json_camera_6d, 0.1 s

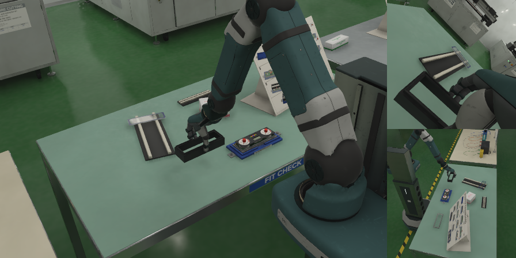R 20 45 1311, 8 83 56, -54 -44 72, 53, tips 15 12 124, 24 80 125, 7 80 125. Base. Camera 871, -7 -83 -56
{"arm": {"position": [0.020, 0.045, 1.311], "rotation": [-0.835, 0.360, -0.416, -0.545, -0.435, 0.717], "gripper": 0.053, "thumb": [0.015, 0.012, 0.124], "index": [0.024, 0.080, 0.125], "middle": [0.007, 0.080, 0.125]}, "base": [0.000, 0.000, 0.000]}

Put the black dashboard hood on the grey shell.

{"arm": {"position": [0.020, 0.045, 1.311], "rotation": [-0.835, 0.358, -0.419, -0.546, -0.435, 0.716], "gripper": 0.038, "thumb": [0.015, 0.021, 0.123], "index": [0.023, 0.075, 0.125], "middle": [0.007, 0.076, 0.124]}, "base": [-0.052, 0.000, 0.001]}
